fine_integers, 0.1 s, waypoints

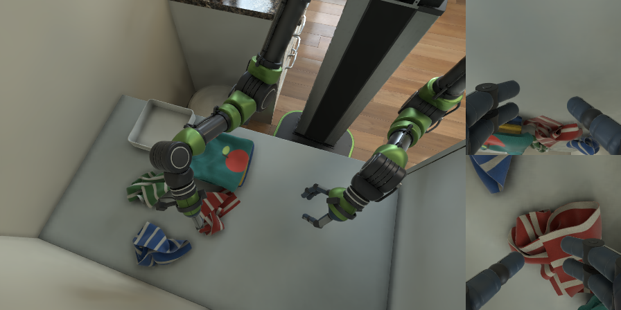R 665 -285 97, 9 8 -99, -72 -69 -12, 34, tips 0 -27 145, 12 25 146, -12 25 146. L 506 6 67, 15 -55 -82, 97 26 0, 44, tips 0 31 146, 12 -30 147, -12 -30 147. Base. Camera 709 -109 831, -32 -20 -93, -43 90 -5
66477,-28452,9738,-27869,11870,-834,3425,0,-2650,14494,1151,2453,14628,-1151,2516,14638,50650,615,6698,15918,20723,-4994,4434,0,3116,14563,1151,-3020,14671,-1151,-3035,14678,0,0,0

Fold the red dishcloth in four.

66236,-28427,8616,-26781,14052,-1003,3460,0,-2712,14498,1151,2466,14622,-1152,2600,14730,50656,684,6676,15916,20722,-4994,4393,0,3096,14562,1151,-3054,14668,-1151,-3010,14677,20,0,0
